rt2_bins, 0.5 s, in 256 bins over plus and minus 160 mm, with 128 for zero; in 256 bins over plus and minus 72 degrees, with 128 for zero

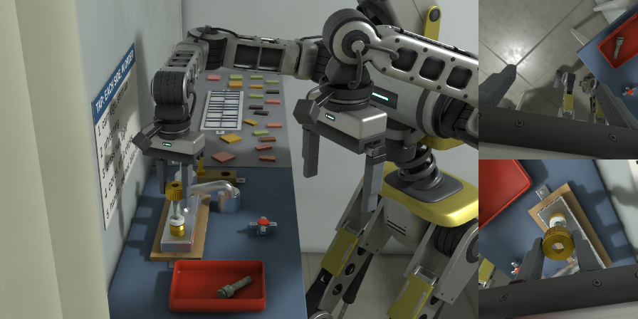R 524 -110 141, 0 -1 -100, 56 -83 0, 38. L 477 292 317, 0 0 -100, 0 -100 0, 110. Base. Camera 1023 858 728, -50 -75 -43, -83 56 0

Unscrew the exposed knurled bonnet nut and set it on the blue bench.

0 88 156 151 128 128 79 254 128 128 128 128 128 128 0 128 128 128
